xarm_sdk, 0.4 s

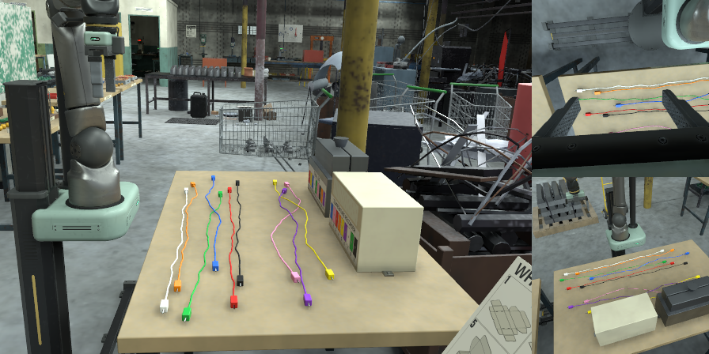R 152 -291 422, 0 0 -100, 0 100 0, 110. Base. Camera 408 -1395 533, 9 96 -27, 100 -9 3
arm.set_servo_cartesian([151.5, -290.7, 422.2, 180.0, 0.0, -180.0])
arm.set_gripper_position(850)
base.move(0.0, 0.0, 0.0)

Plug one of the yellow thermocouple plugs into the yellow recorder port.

arm.set_servo_cartesian([157.5, -292.7, 418.9, 180.0, 0.0, -180.0])
arm.set_gripper_position(541)
base.move(0.0, 0.6, 0.0)
